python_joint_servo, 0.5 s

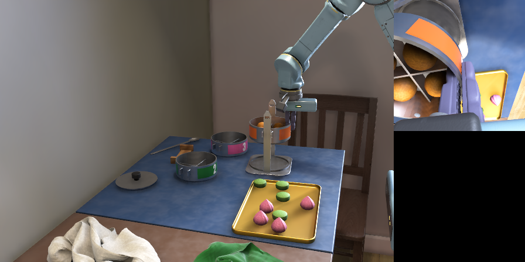R joints 0 23 -17 118 -2 47 50, 474 -100 141, 1 0 -100, -100 -8 -1, 3. Torso joints 464. Camera 290 1201 566, 34 -89 -32, -94 -34 -4
arm.servo_j([0.003, 0.398, -0.292, 2.061, -0.038, 0.814, 0.871])
arm.gripper.move(0.003)
torso.move(0.464)

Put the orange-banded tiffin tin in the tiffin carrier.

arm.servo_j([0.018, 0.440, -0.277, 2.088, 0.014, 0.729, 0.869])
arm.gripper.move(0.000)
